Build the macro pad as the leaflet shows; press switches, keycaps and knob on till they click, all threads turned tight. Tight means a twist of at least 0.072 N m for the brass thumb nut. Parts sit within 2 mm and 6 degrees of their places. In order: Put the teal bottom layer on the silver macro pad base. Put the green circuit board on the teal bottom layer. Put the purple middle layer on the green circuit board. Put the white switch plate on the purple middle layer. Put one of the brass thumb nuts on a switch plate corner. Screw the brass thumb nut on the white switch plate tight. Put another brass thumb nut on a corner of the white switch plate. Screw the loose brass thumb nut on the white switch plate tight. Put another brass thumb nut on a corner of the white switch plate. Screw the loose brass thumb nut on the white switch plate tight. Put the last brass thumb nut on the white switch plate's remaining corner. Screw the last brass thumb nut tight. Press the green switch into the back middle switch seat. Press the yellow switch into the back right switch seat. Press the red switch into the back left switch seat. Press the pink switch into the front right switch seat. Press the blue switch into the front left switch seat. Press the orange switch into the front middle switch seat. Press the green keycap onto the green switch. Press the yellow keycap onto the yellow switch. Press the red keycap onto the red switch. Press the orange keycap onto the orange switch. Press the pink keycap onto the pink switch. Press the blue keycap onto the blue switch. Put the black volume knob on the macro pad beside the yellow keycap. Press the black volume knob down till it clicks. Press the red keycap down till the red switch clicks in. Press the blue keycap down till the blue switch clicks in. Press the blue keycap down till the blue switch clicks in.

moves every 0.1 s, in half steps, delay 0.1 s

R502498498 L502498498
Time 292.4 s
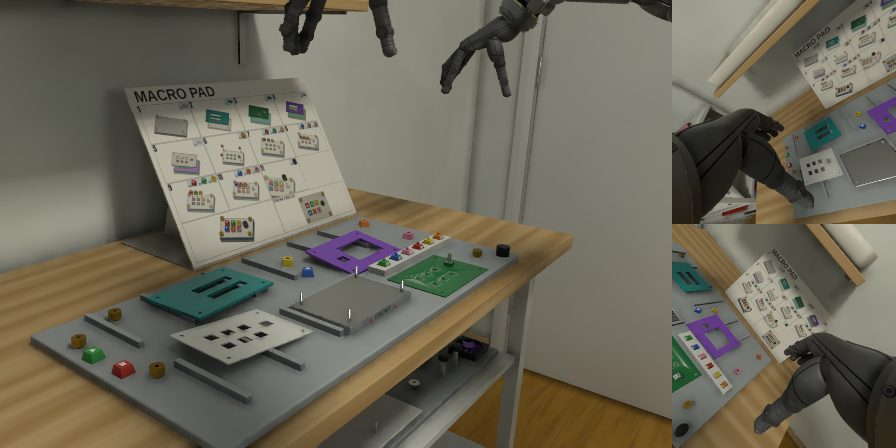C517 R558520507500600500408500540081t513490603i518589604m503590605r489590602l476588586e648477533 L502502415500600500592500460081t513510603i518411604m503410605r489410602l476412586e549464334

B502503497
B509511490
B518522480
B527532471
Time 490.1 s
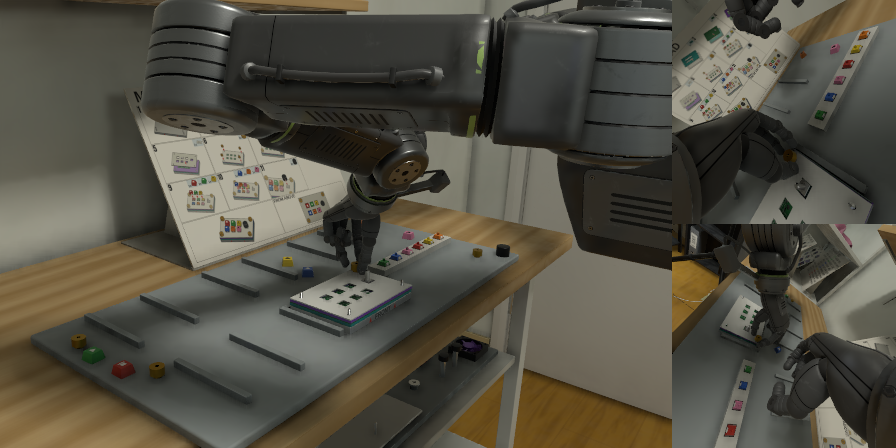C517 R527553481500600500415500447010t515523590i514556591m506536562r492534555l482533550e614492515 L510576454500600500545500411017t511477605i525450605m503446605r492467553l482466548e473506379

Lr500500502
Ll500501502
Lt500495500i498505500m500505500
Lt500495500i499505500
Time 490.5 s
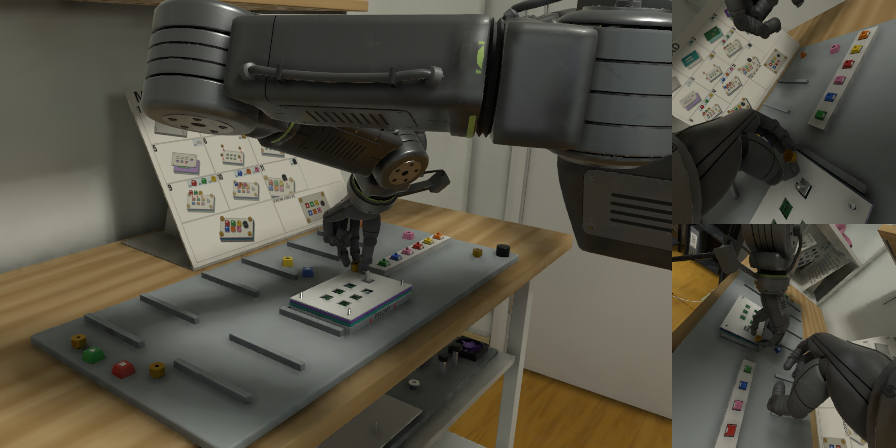C517 R527553481500600500415500448010t515523590i514556591m506536562r492534555l482533550e614492515 L510576454500600500545500411021t513477604i521444605m505444605r492467555l482467550e473506379

Li499505500m500505500
Lt500496500i500505500m500505500
Lt500501500i500505500m500505500
Lt500499500i500502500m500501500
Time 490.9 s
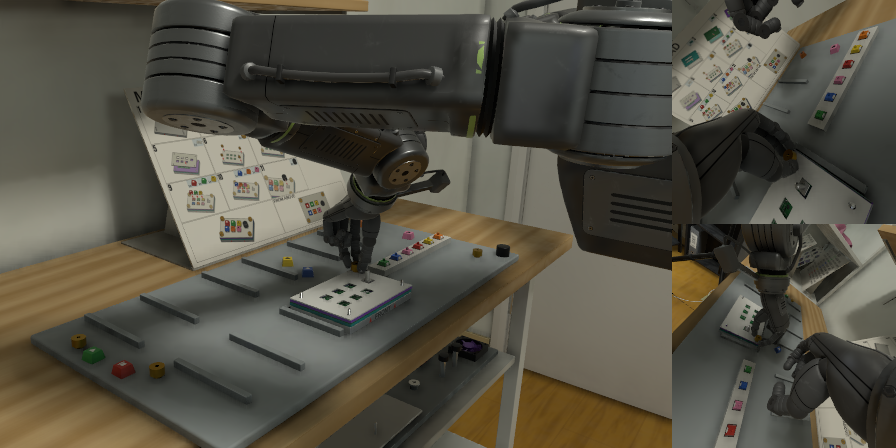C517 R527553481500600500415500447010t515523590i514556591m506536562r492534555l482533550e614492515 L510576454500600500545500411012t513474605i520449605m505450605r492467556l482467550e473506379

Lt501495499i499501499m500502499r500499499
Lt501489497i499503498m500503498r500500498l500500498
Lr500500497l501500498
Lt501490497i499505499m500505498
Lr500500498l501500498
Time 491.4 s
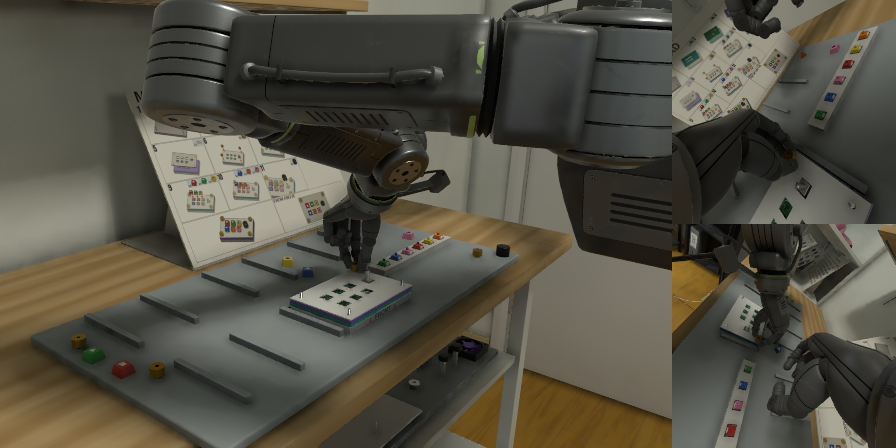C517 R527553481500600500415500447010t515523590i514556591m506536562r492534555l482533550e614492515 L510576454500600500545500411010t513472604i520450605m505450605r492467553l482467548e473506379

Lr500500498l500500498
Lr500500498l500500498
hold
Lr500500498l500500498
hold
hold
Lr499499498l500499499
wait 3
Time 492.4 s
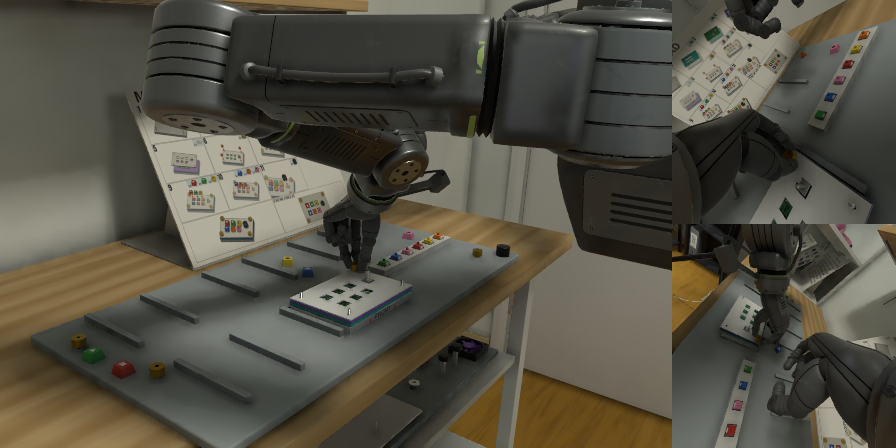C517 R527553481500600500415500447010t515523590i514556591m506536562r492534555l482533550e614492515 L510576454500600500545500411009t513472604i520451606m505451606r491466548l482466544e473506379

Lr500499499l500499499
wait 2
Lt500495498i500503499m499502499r500501501l500501501
Lt500504500i503497500m497497500r500501502l500501502
Lt500505500i503496500r500501503
Lt502504500i501496500m497498500l501500502
Lt504502500i498496500m497501500r500500502
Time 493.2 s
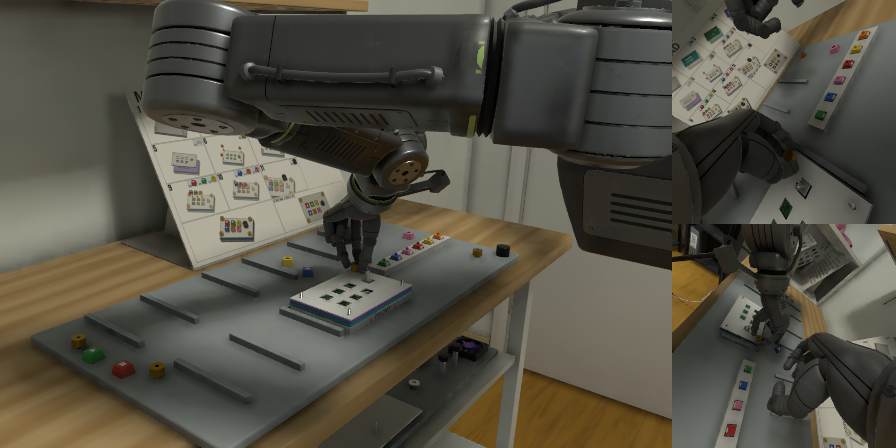C517 R527553481500600500415500447010t515523590i514556591m506536562r492534555l482533550e614492515 L510576454500600500545500411016t513476604i522448606m502448605r492466550l482466545e473506379

Lt505500500i496497500l501500502
Lt504498500i496499500m499503500r500500501
Lt501495500i497503500m500504500r500500501
Lt499490498i498507499m502506499r500500501
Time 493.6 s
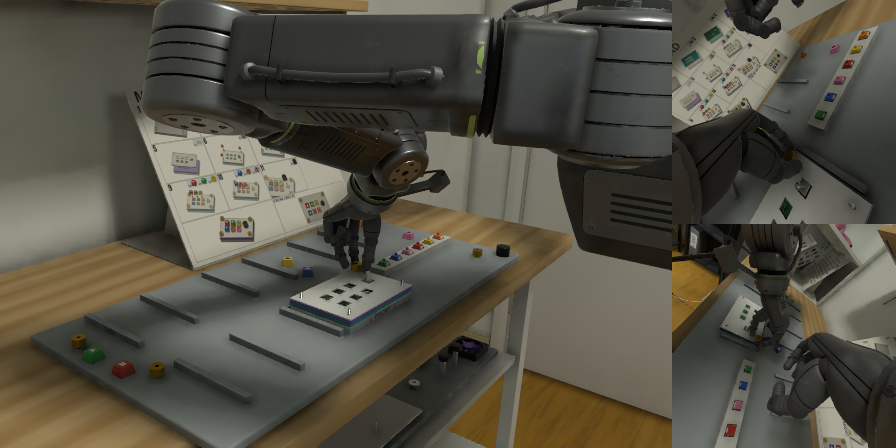C517 R527553481500600500415500447010t515523590i514556591m506536562r492534555l482533550e614492515 L510576454500600500545500411016t517476604i518445606m500450605r492466551l482466547e473506379

Lt498487497i498510498m504507498
Lt496490498i499508498m503504499r500500501l500500501
Lt496492498i500507498m502502499
Lt495492498i501507498m502502499
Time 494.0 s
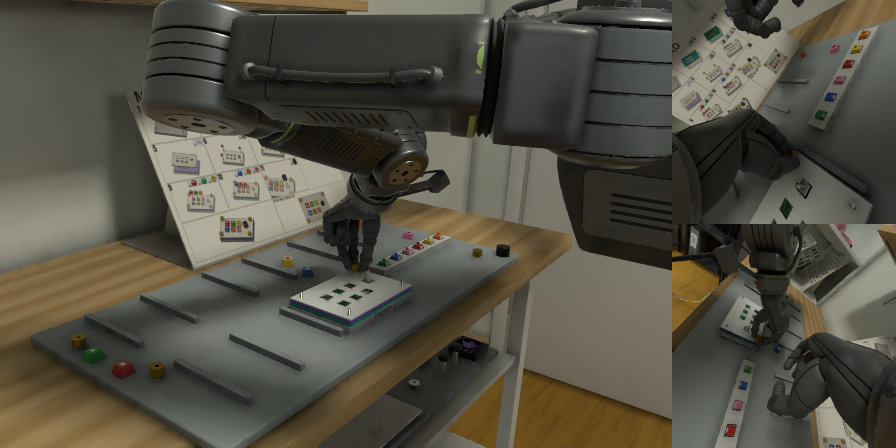C517 R527553481500600500415500447010t515523590i514556591m506536562r492534555l482533550e614492515 L509576454500600500545500411007t517471604i516450605m503454606r492466552l482466547e473506379

Lt495491497i502508498m502502498
Lm503502498
Lt495490497i502508498
Lt494489497i501508498m502503498
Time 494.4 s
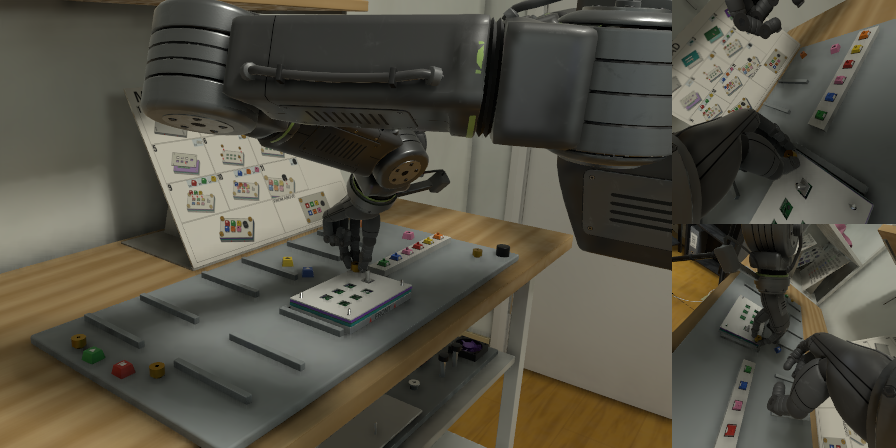C517 R527553481500600500415500447010t515523590i514556591m506536562r492534555l482533550e614492515 L509576454500600500545500411008t516472604i519451606m506451606r492466553l482466548e473506379

Li501509498m502503498
hold
Lt492500500i502501500m502498500
Lt491504499i504498500m500496500
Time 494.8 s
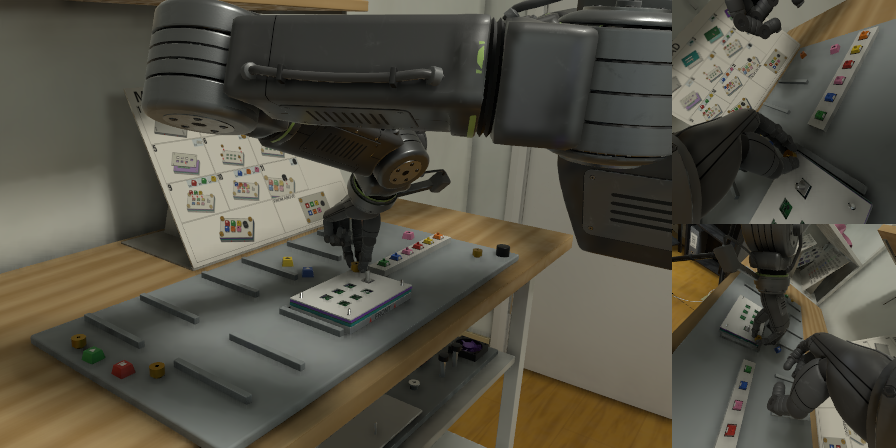C517 R527553481500600500415500448010t515523590i514556591m506536562r492534555l482533550e614492515 L510576454500600500545500411007t515471605i522455605m509449606r492466553l482466548e473506379

Lt492504499i504497500m499495500
Lt498503499i502496500m497497500
Lt505503500i498494500m494501500
Lt509502500i494493500m492504500
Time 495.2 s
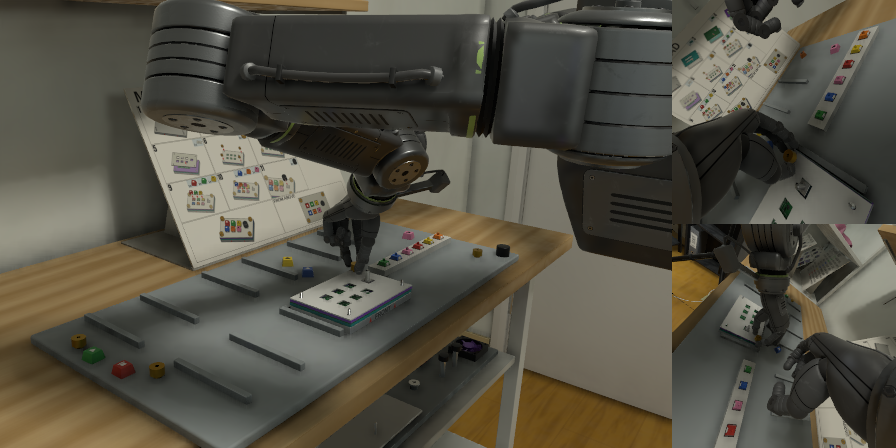C517 R527553481500600500415500448010t515523590i514556591m506536562r492534555l482533550e614492515 L510576454500600500545500411015t508476604i525451605m507445606r492466553l482466548e473506379

Lt509500500i493494500m494506500
Lt506497500i494499500m497506500
Lt501492499i496505500m501506499
Lt499488498i498509499m503507498
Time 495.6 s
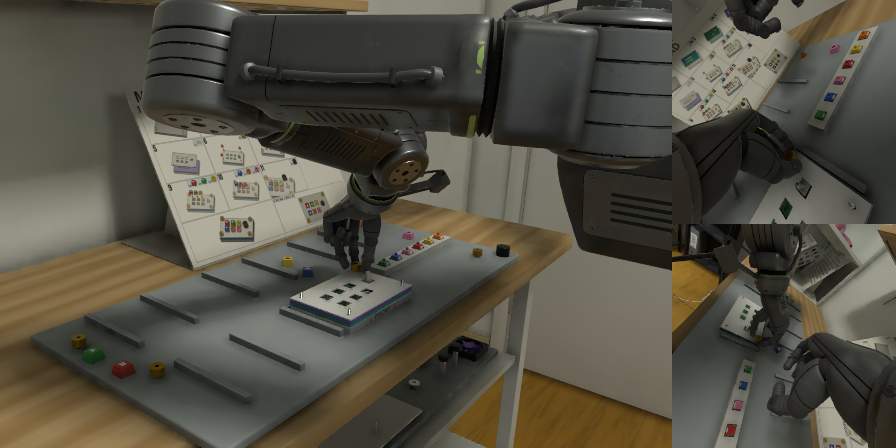C517 R527553481500600500415500447010t515523590i514556591m506536562r492534555l482533550e614492515 L510576454500600500545500411015t517475604i518446606m500451606r492466553l482466548e473506379

Lt495489498i499510498m504505499
Lm503503499
Li500507498m502502499
Lt496491497i501507498
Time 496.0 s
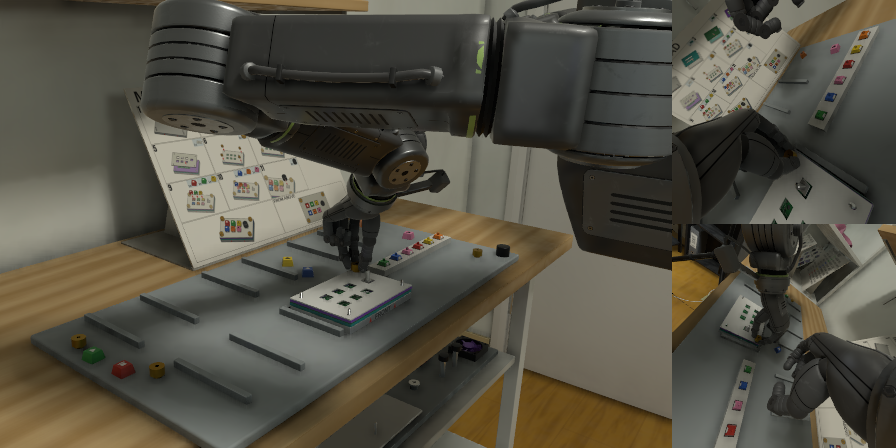C517 R527553481500600500415500447010t515523590i514556591m506536562r492534555l482533550e614492515 L509576454500600500545500411008t516472605i516450606m504453606r492466553l482466548e473506379

Lt495490497m502502498
Li502508498
Lt495489497m503503498
Lt494489497i501509498m502503498
Li500509498m502503498
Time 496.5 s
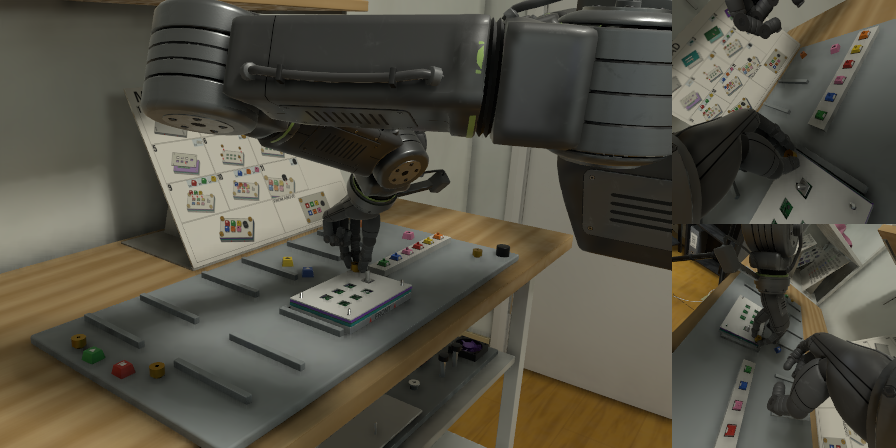C517 R527553481500600500415500447010t515523590i514556591m506536562r492534555l482533550e614492515 L510576454500600500545500411008t515472605i520451606m506451606r492466553l482466548e473506379

Lt496490497i500507498
Lt495494498i501504499m500502499
Lt493501499i503499500m500497500
Lt491504499i505497500m499495500
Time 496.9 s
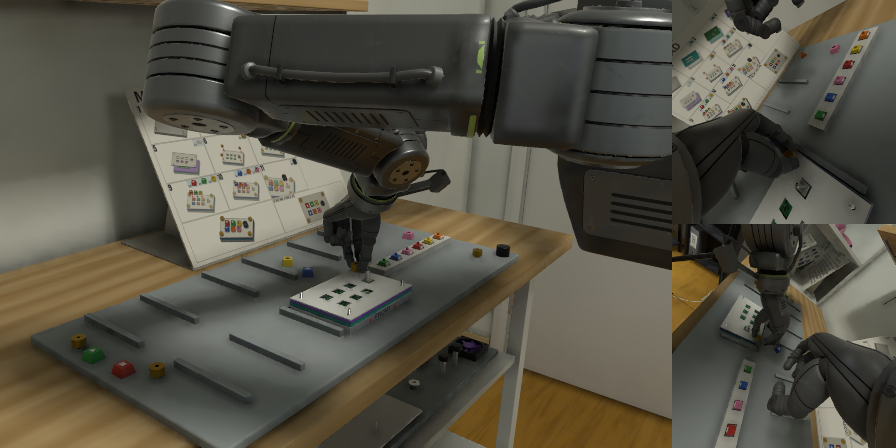C517 R527553481500600500415500448010t515523590i514556591m506536562r492534555l482533550e614492515 L510576454500600500545500411007t515472605i522454606m509449606r492466553l482466548e473506379

Lt493504499i503497500m499496500
Lt499503500i501496500m497498500
Lt504503500i498496500m495501500
Lt505502500i497496500m495502500
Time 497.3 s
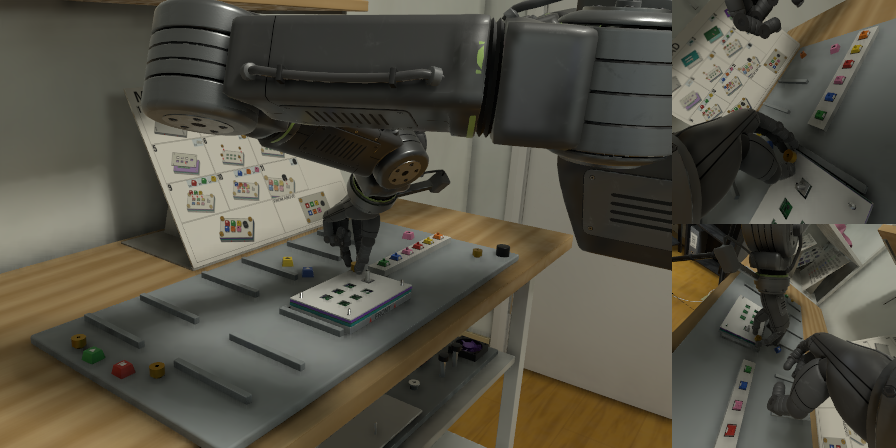C517 R527553481500600500415500448010t515523590i514556591m506536562r492534555l482533550e614492515 L510576454500600500545500411015t508476604i526451606m507445606r492466553l482466548e473506379

Lt499500500i500499500m501500500
Lt501500500i498497500m502498500r500500501l500500501
Lt501500500i498496500r500500502
Lt503501500l500500501
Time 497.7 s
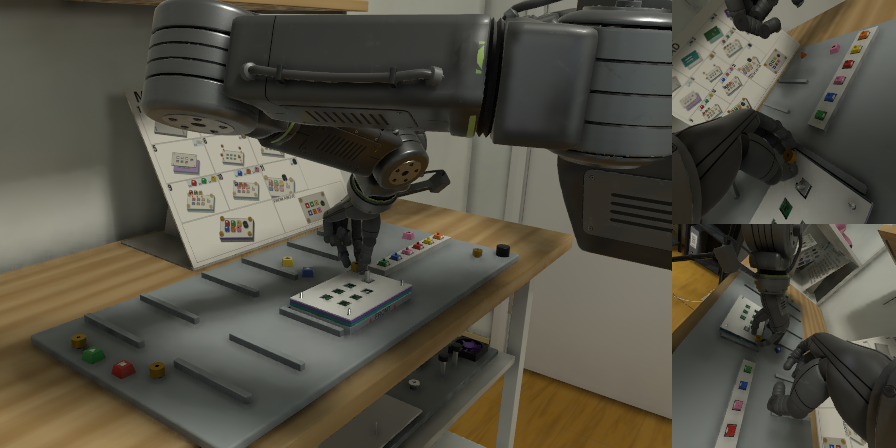C517 R527553481500600500415500447010t515523590i514556591m506536562r492534555l482533550e614492515 L510576454500600500545500411018t510477604i524448606m505445606r492466553l482466548e473506379

Li498497500r500500502
L500500498i498499500
L500500498502500500500l500501501
hold
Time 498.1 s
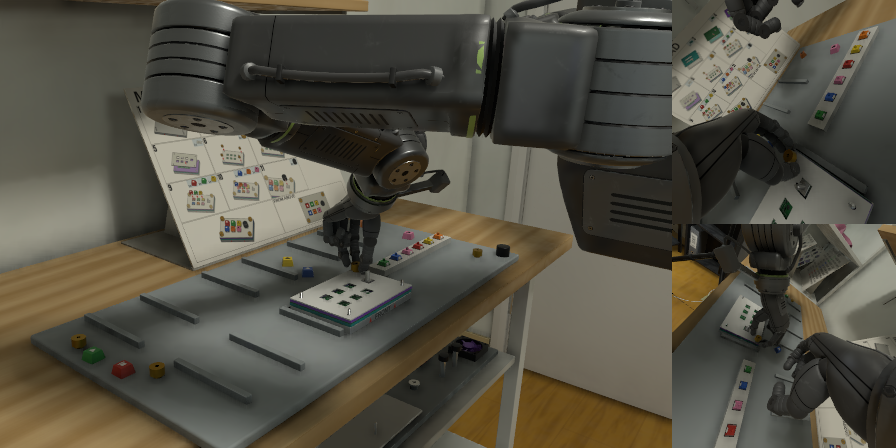C517 R527553481500600500415500447010t515523590i514556591m506536562r492534555l482533550e614492515 L510576454500600500545500411021t513478604i520444606m506444606r492466555l482466549e473506379

hold
hold
Lt500497500i500504500m500504500
Lt500495500i500506500m500506500
Li500506500
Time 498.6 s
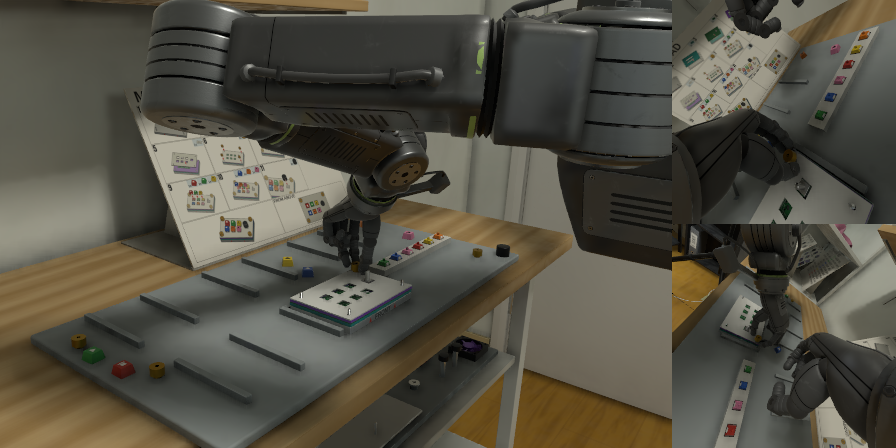C517 R527553481500600500415500448010t515523590i514556591m506536562r492534555l482533550e614492515 L510576454500600500545500411018t513477604i520446606m506446606r492466556l482467550e473507378

Lt500496500i500506499m500506499
Lt500501500i500506500m500506500
Lt500499500i500502500m500501500
Lt500494498i499503499m499502498r500500499
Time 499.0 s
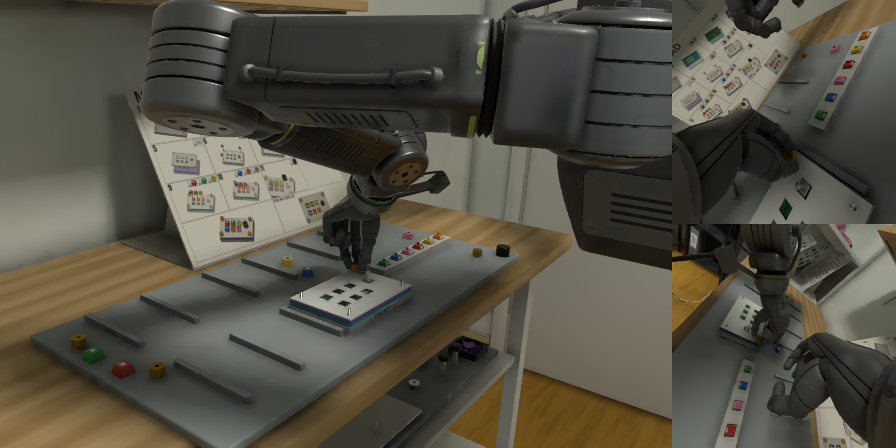C517 R527553481500600500415500448010t515523590i514556591m506536562r492534555l482533550e614492515 L509576455500600501545501411011t513475605i520451606m506451606r492466556l482467550e473507378

Lt501489497i499504498m499504497r500500497l501500498
hold
Li499505498m500505498
Lr500500498l501500498
Lr500500498
Lt501492498i499504499m500504499r500500498l500500498
Lr500500498l500500498
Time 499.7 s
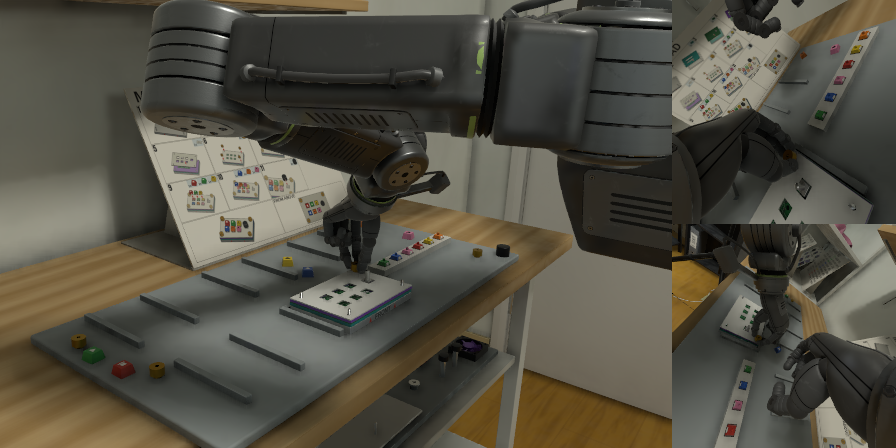C517 R527553481500600500415500448010t515523590i514556591m506536562r492534555l482533550e614492515 L510576454500600500545500411009t513473604i520452605m505451605r492467552l483467547e473507378

Lr500500498
Lr500499498l500499498
hold
hold
hold
Lt500492498r499499499l500499500
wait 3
Lt500496499i500502499m499501499r500500501l500500501
Lt500504500i503497500m497497500r500501502
Lt501505500i503496500l500501502
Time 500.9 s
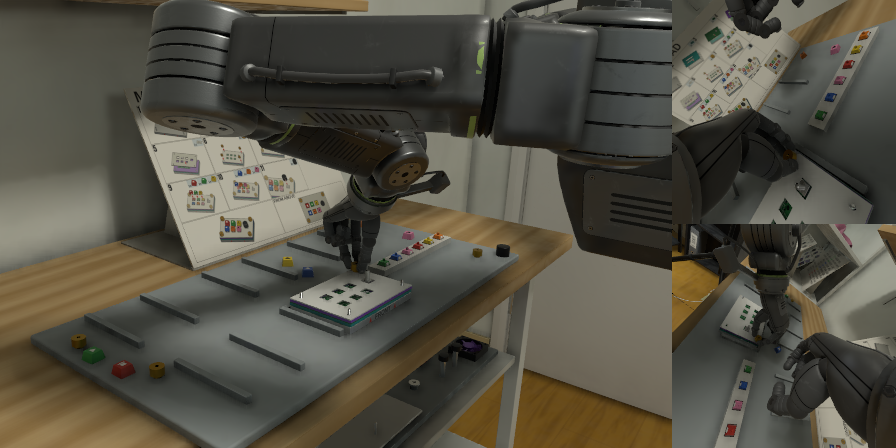C517 R527553481500600500415500447010t515523590i514556591m506536562r492534555l482533550e614492515 L510576454500600500545500411010t513473604i520451606m505451606r491465549l482465544e473507378

Lt502504500i501496500m497498500r500500502
Lt504502500i498496500m497501500r500500502l501501502
Lt504500500i496497500m497502500
Lt503498500i497499500m498503500
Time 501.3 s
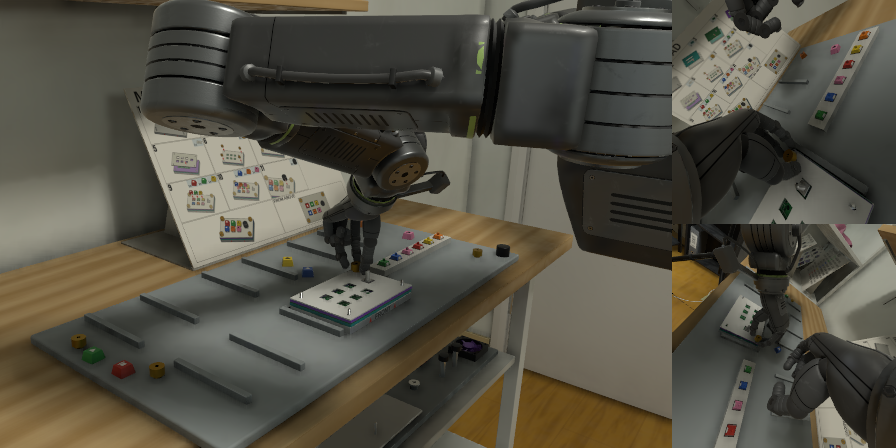C517 R527553481500600500415500447010t515523590i514556591m506536562r492534555l482533550e614492515 L509576454500600500545500411018t515478605i521446606m501449606r491466551l482466546e473507378

Lt501494499i497503499m501504499r500500501l500500501
Lt499489498i498507499m503506499
Lt498487497i498510498m504507498r500500501
Lt496491498i499508499m503504499
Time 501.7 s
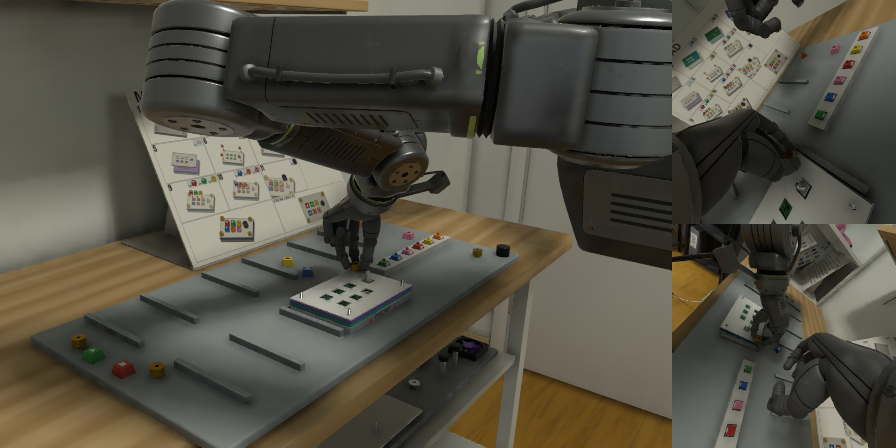C517 R527553481500600500415500447010t515523590i514556591m506536562r492534555l482533550e614492515 L510576454500600500545500411008t517472604i518449605m502454605r491466552l482466548e473507378

Lm502502499
Lt495492498i500507498m502502499
Li501508498m502502499r500500501l501500501
Lt495490497i502508498m502502498
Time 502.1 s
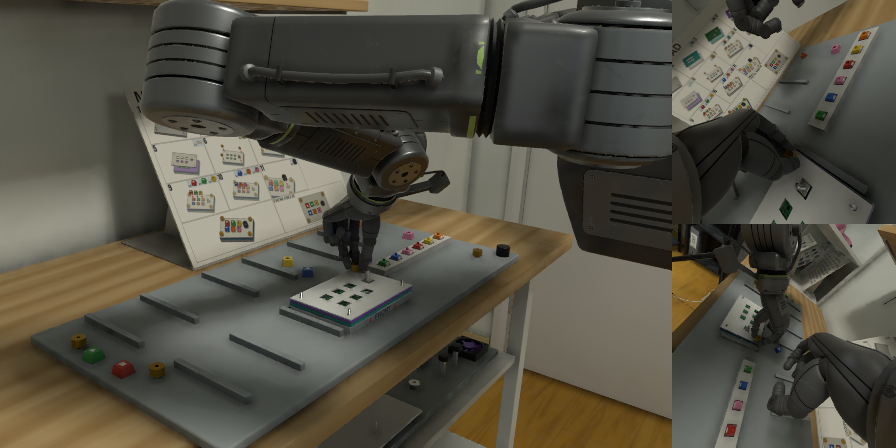C517 R527553481500600500415500447010t515523590i514556591m506536562r492534555l482533550e614492515 L509576454500600501545501411008t516472604i517451606m504452606r491466553l482466548e473507378

Lm502503498
Lt495489497i501508498m502503498
Li500509498m502503498
Lt494489497
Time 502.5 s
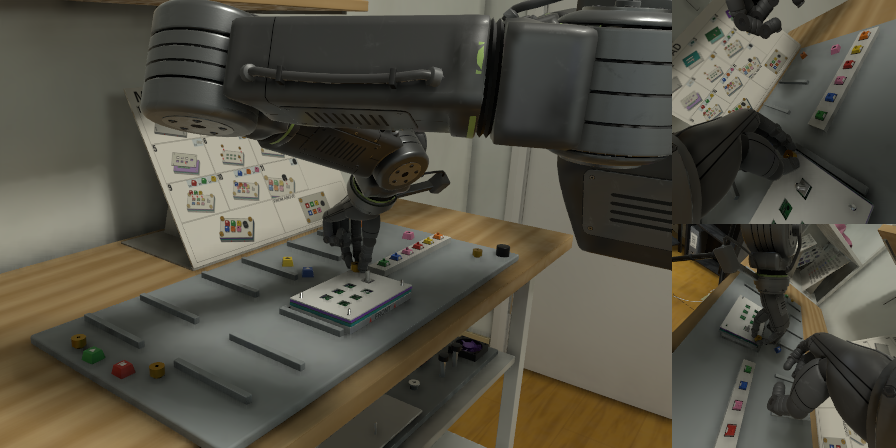C517 R527553481500600500415500447010t515523590i514556591m506536562r492534555l482533550e614492515 L510576454500600500545500411008t515472605i521453606m507451606r491466554l482467549e473507378

Lt492501500i502501500m502498500
Lt491504500i504498500m500495500
Lt492504499i504497500m499495500
Lt498503499i502496500m497497500
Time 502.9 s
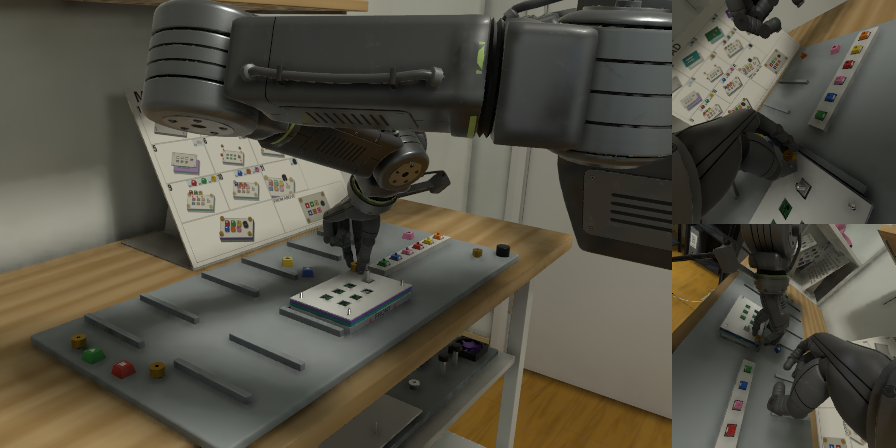C517 R527553481500600500415500448010t515523590i514556591m506536562r492534555l482533550e614492515 L510576454500600500545500411011t508474605i525454606m509447606r491466554l482467549e473507378

Lt505503500i498494500m494501500
Lt509502500i494493500m492504500
Lt510500500i493494500m493506500
Lt506496500i495499500m497506500
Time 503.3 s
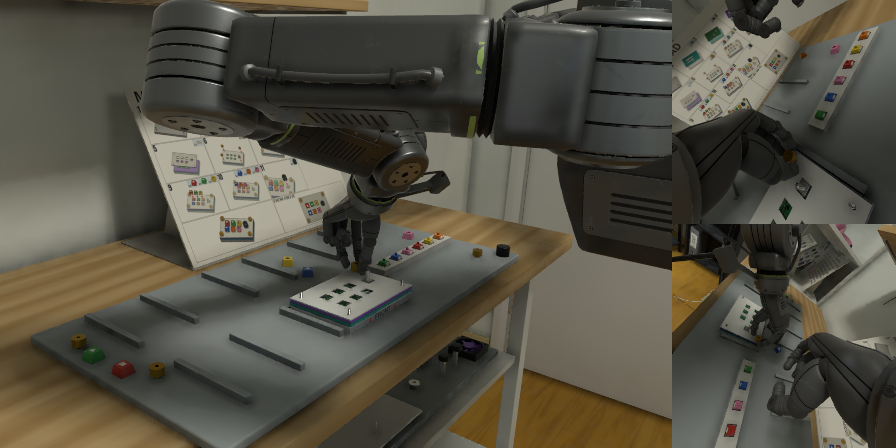C517 R527553481500600500415500447010t515523590i514556591m506536562r492534555l482533550e614492515 L510576454500600500545500411018t513477605i522448606m502447606r491466554l482467549e473507378

Lt501491499i496505499m502507499
Lt498488498i498509499m504507498
Lt496490498i498509498
Lt496492498m502503499
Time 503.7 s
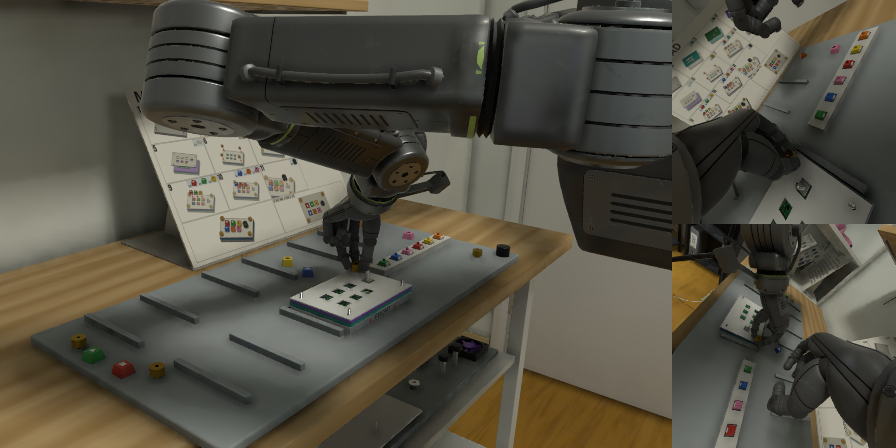C517 R527553481500600500415500447010t515523590i514556591m506536562r492534555l482533550e614492515 L510576454500600500545500411007t517472604i517450606m502454605r491466554l482467549e473507378

Li500507498m502502499
Lt496491497i501507498
Lt495491497i502508498m502502498
Lt495490497m502502498
Li501509498m503503498
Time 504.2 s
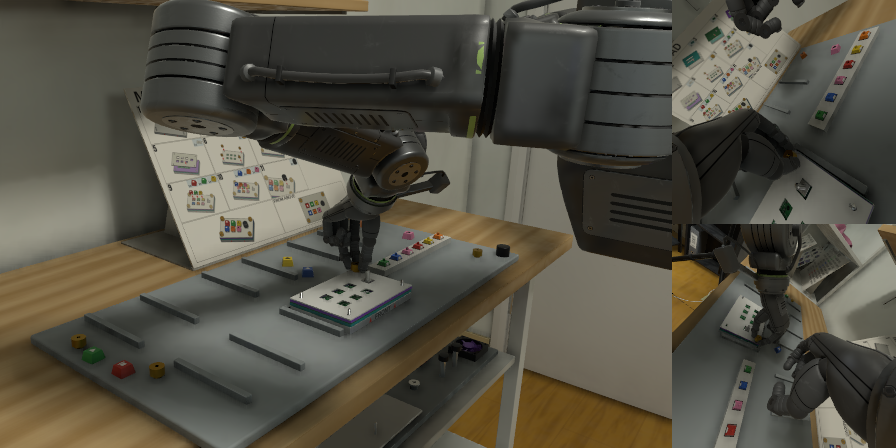C517 R527553481500600500415500447010t515523590i514556591m506536562r492534555l482533550e614492515 L509576454500600500545500411008t516472605i518451606m505452606r491466554l482467549e473507378

Lt494489497m503503498
Li500509498
Lt496490497i500506498m500504498
Lt495495498i501503499m500501499
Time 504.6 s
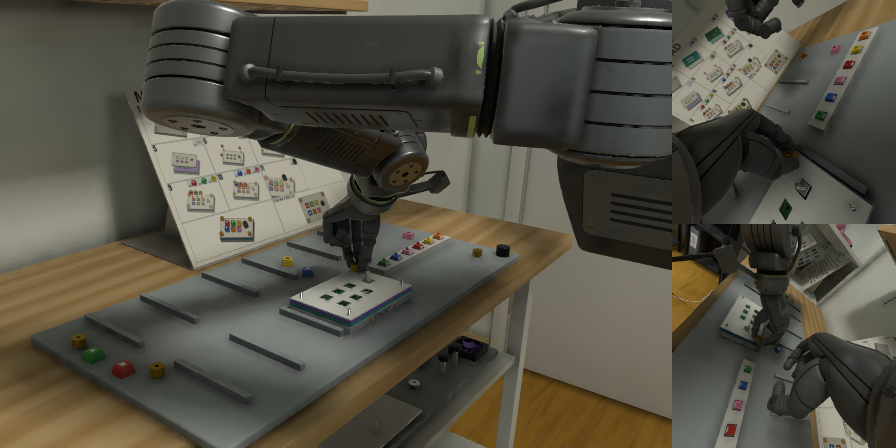C517 R527553481500600500415500448010t515523590i514556591m506536562r492534555l482533550e614492515 L510576455500600500545500411008t515472605i521453606m509450606r491466554l482467549e473507378

Lt492502499i503499500m500496500
Lt491504499i504497500m499495500
Lt493504500m498496500
Lt500503500i501496500m497498500
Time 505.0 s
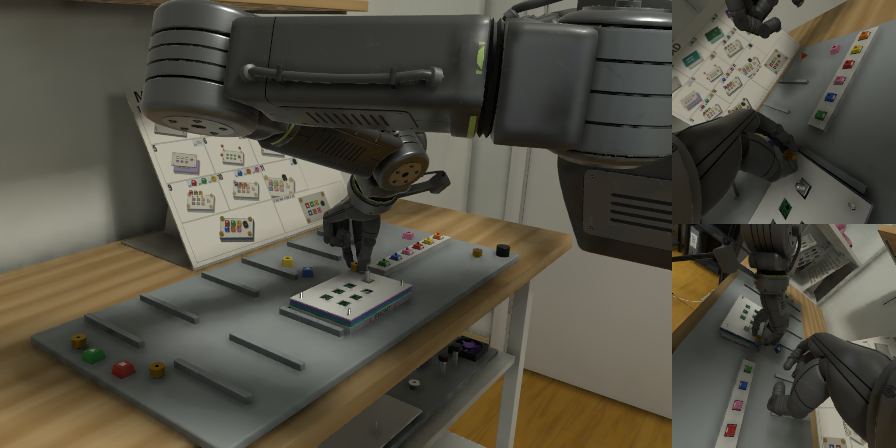C517 R527553481500600500415500448010t515523590i514556591m506536562r492534555l482533550e614492515 L510576454500600500545500411011t509474604i525454606m509447605r491466554l482467549e473507378

Lt504503500i498496500m495501500
Lt505502500i497496500m495502500
Lt499500500i500499500m501500500
Lt501500500i498496500m502498500r500500501
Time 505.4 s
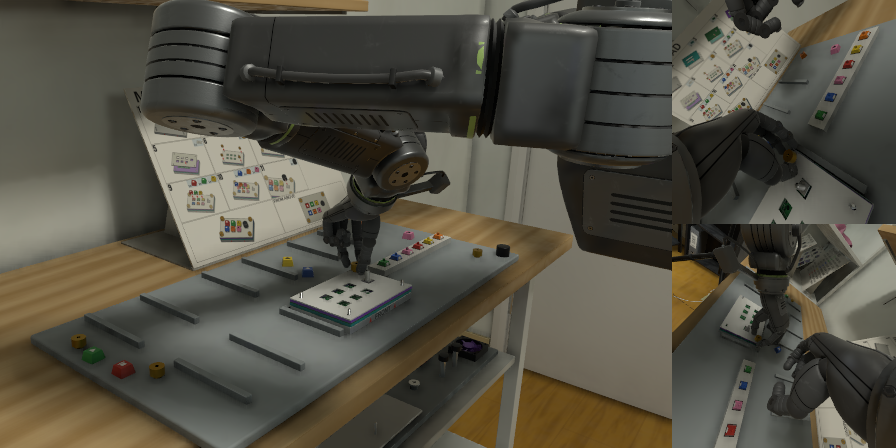C517 R527553481500600500415500447010t515523590i514556591m506536562r492534555l482533550e614492515 L510576454500600500545500411017t510478604i524450605m504446606r491466554l482467549e473507378

Lt502500500i497495500m502497500l500500501
Lr500500501
Lt502495500i497506500m500504500l500501501
Li499506500m500506500
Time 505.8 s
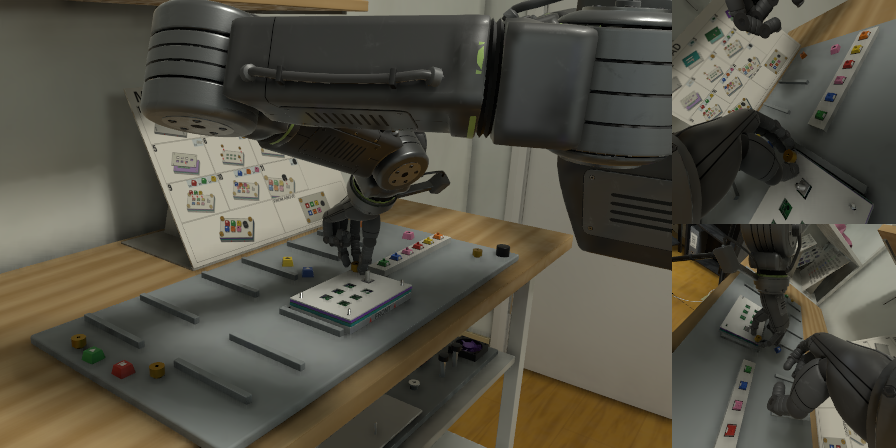C517 R527553481500600500415500447010t515523590i514556591m506536562r492534555l482533550e614492515 L509576454500600500545500411021t512478604i521445605m506444606r491466555l482467549e473507378

Lt500495500i499506500
Lt500495500i500507500m500506500
Lt500501500i500502500m500506500
Lt500499499i499503499m500502499
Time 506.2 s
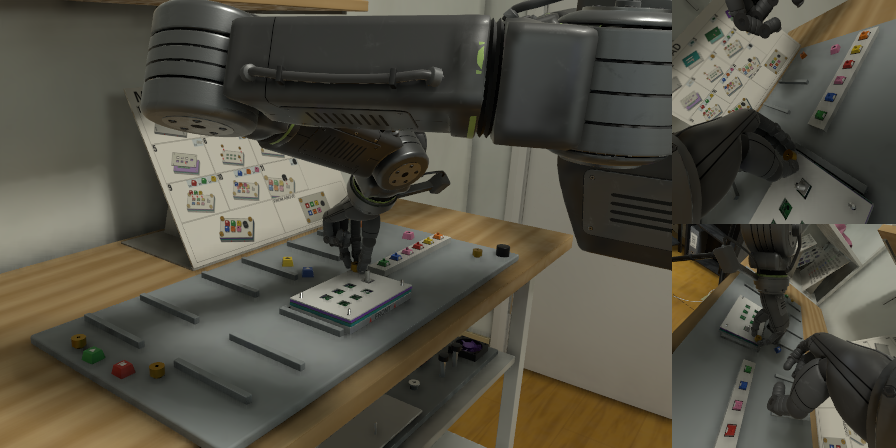C517 R527553481500600500415500447010t515523590i514556591m506536562r492534555l482533550e614492515 L510576454500600500545500411011t513474605i520451606m506450606r492466555l482467550e473507378

Lt501493498i499504498m499502498
Lt501488496i498506497m499504497r500500498l500500498
Lt501490497i499505498m500503498l501500498
Lr500500498
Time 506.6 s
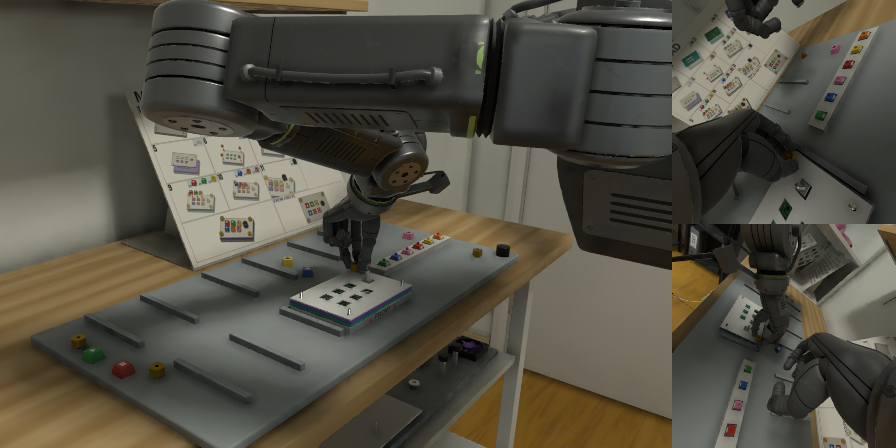C517 R527553481500600500415500447010t515523590i514556591m506536562r492534555l482533550e614492515 L510576454500600500545500411010t513473604i520452606m505451605r492466555l482467550e473507378

Lt500492498m500504498r500500498l501499498
Lr500500498
Lr500500498l500500498
hold
Lt501491498r500500498l500500498
hold
Li499506498r500500498
Lr500499498l500499499
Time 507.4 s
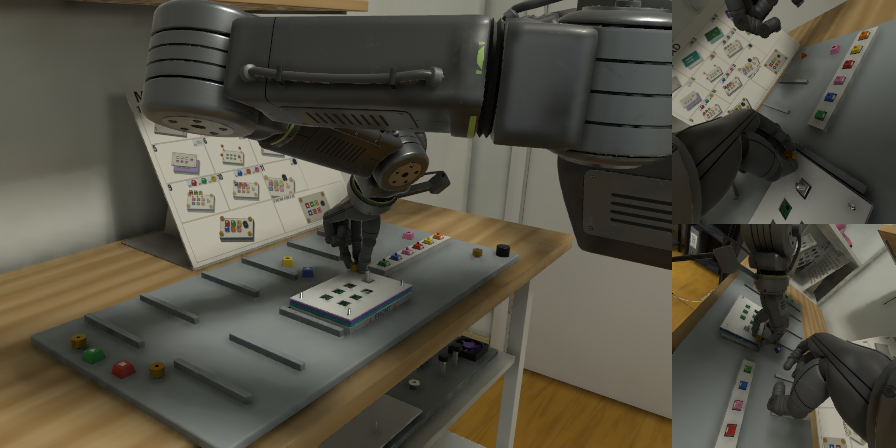C517 R527553481500600500415500447010t515523590i514556591m506536562r492534555l482533550e614492515 L510576454500600500545500411009t513473605i521452606m505451605r492466549l482467545e473507378

Ll500499499
Lt501490497l500499499
hold
hold
Lr500499499l500499499
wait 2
Lt500492498i499504499r500500501l500500501
Lt500502500i502499500m498498500r500501502
Lt500505500i503497500m497496500l500501502
Lt502504500i502496500m497497500r500501502
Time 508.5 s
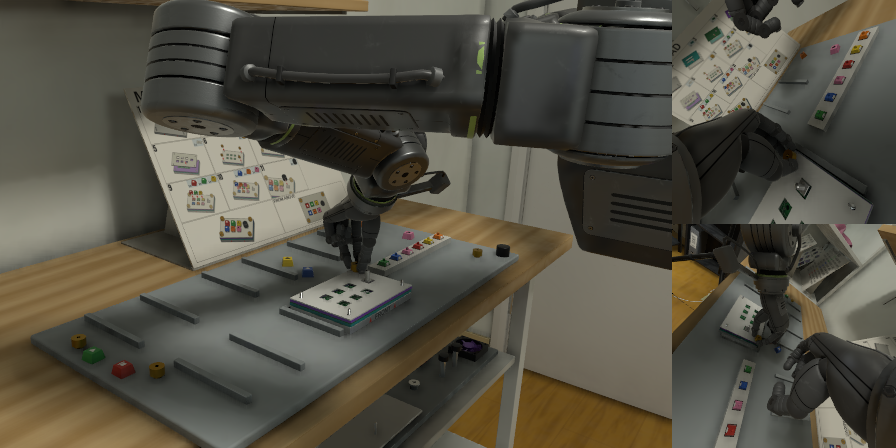C517 R527553481500600500415500447010t515523590i514556591m506536562r492534555l482533550e614492515 L510576454500600500545500411010t512473605i521452606m505450605r492465548l481465543e473507378

Lt503502500i500496500m497499500r500500502l501501502
Lt505500500i498496500m497502500
Li497497500r500500502
Lt502496500i497501500m499504500l500500501
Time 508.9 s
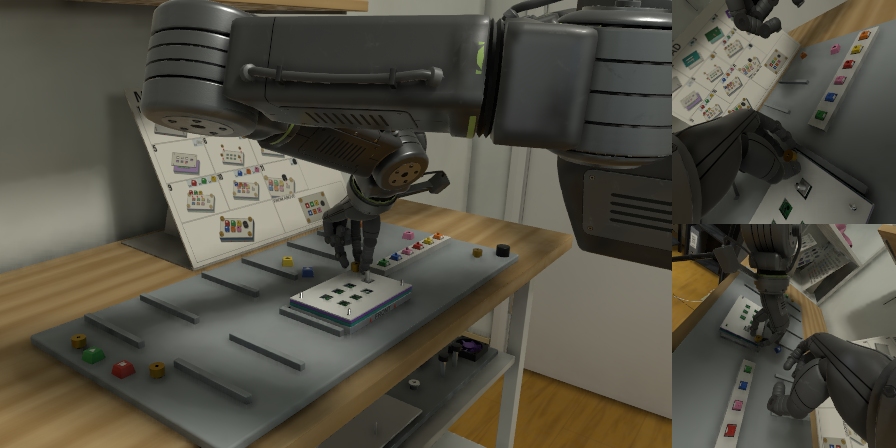C517 R527553481500600500415500447010t515523590i514556591m506536562r492534555l482533550e614492515 L509576454500600500545500411017t515477605i523448605m501448605r492465550l482466546e473507378

Lt499492499i497506499m502506499
Lt498488497i497509498m504508498
Lt495490498i498509498m504505499
hold
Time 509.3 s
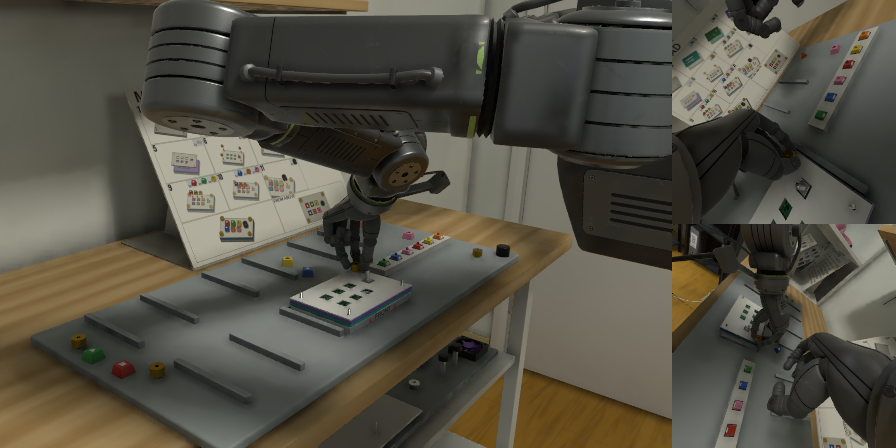C517 R527553481500600500415500447010t515523590i514556591m506536562r492534555l482533550e614492515 L510576454500600500545500411008t517472604i519450605m502454604r492465552l482466546e473507378

Lm501502499r500500501
Lt496491497i500508498m501502498l500500501
Lt495490497m502502498
Li500508498
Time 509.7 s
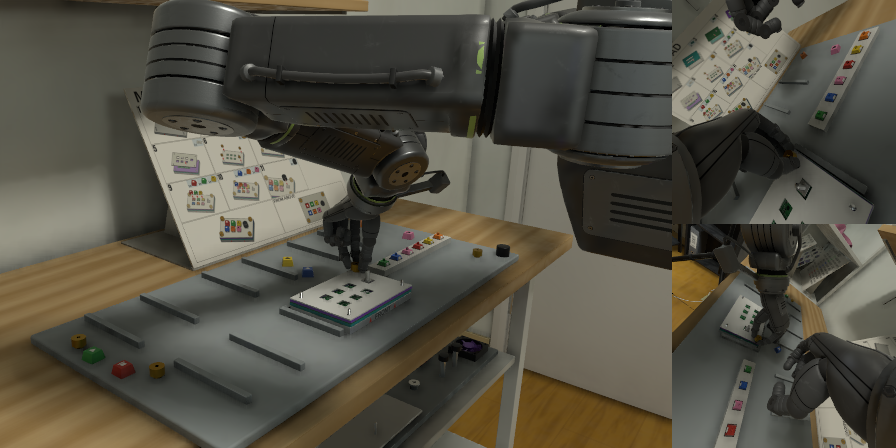C517 R527553481500600500415500447010t515523590i514556591m506536562r492534555l482533550e614492515 L510576454500600500545500411008t516472605i519451606m504452605r492465553l482466547e473507378

Li500509497m502503498
hold
Lt495489496m501503498
Lt495500500i501501500m501498500
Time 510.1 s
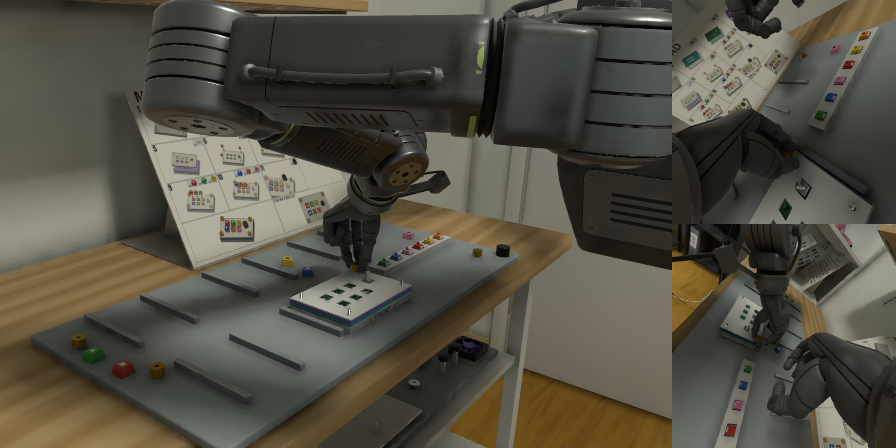C517 R527553481500600500415500448010t515523590i514556591m506536562r492534555l482533550e614492515 L510576454500600500545500411007t515472605i521454605m507451605r492465553l482466547e473507378

Lt494503500i503500500m500496500
Lt494505500i505498500m499495500
Lt497504499m498497500
Lt502503499i501496500m496499500
Lt506501500i497495500m494503500
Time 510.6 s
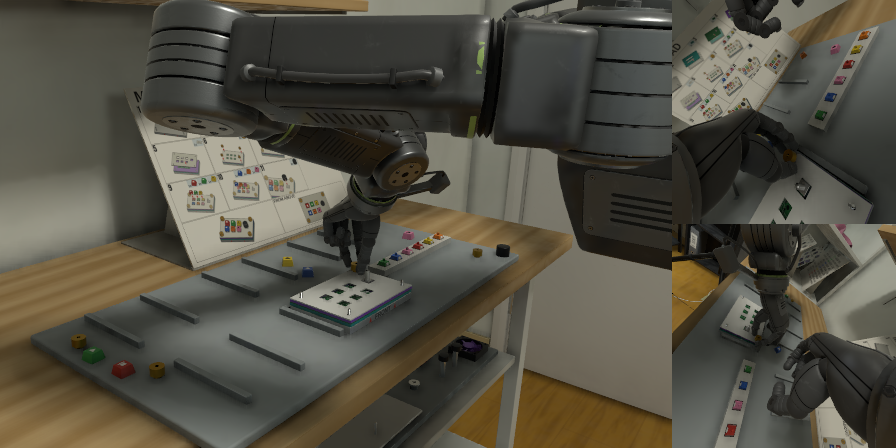C517 R527553481500600500415500447010t515523590i514556591m506536562r492534555l482533550e614492515 L509576454500600500545500411014t510476605i526453605m506446605r492465553l482466547e473507378

Lt508500500i495494500m494504500
Lt506497500i495497500m497505500
Lt502493499i496502499m500506499
Lt498488498i496508498m503507498
